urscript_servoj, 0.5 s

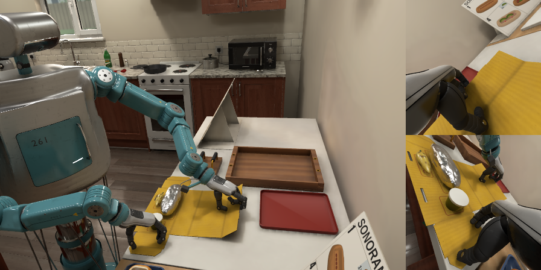R joints 41 2 -53 76 38 -61 -13, 462 79 16, 1 1 -100, 46 89 1, 62, tips 13 6 124, 21 83 125, 4 83 125. L joints 38 47 -58 84 -4 -49 81, 581 361 18, 33 11 -94, -89 -30 -34, 28, tips 17 -16 107, 16 -76 107, 6 -43 74. Torso joints 391. Base. Camera 1086 -250 670, -66 63 -41, 71 70 -7
servoj([0.7101, 0.0388, -0.9319, 1.3269, 0.6663, -1.0602, -0.2299]) # right
rq_move(91) # right
set_thumb([0.013, 0.006, 0.124]) # right
set_index([0.021, 0.083, 0.125]) # right
set_middle([0.004, 0.083, 0.125]) # right
servoj([0.6719, 0.8155, -1.0169, 1.4743, -0.0614, -0.8498, 1.4222]) # left
rq_move(179) # left
set_thumb([0.017, -0.016, 0.107]) # left
set_index([0.016, -0.076, 0.107]) # left
set_middle([0.006, -0.043, 0.074]) # left
set_torso([0.391])
set_base([0.000, 0.000, 0.0000])

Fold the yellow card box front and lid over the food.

servoj([0.6977, 0.0413, -0.9355, 1.3054, 0.6614, -1.0376, -0.2391]) # right
rq_move(130) # right
set_thumb([0.015, 0.013, 0.124]) # right
set_index([0.021, 0.083, 0.126]) # right
servoj([0.6615, 0.8045, -1.0042, 1.6096, -0.0574, -1.0829, 1.4649]) # left
rq_move(183) # left
set_thumb([0.016, -0.016, 0.107]) # left
set_index([0.017, -0.074, 0.107]) # left
set_base([0.000, 0.000, -0.0002])
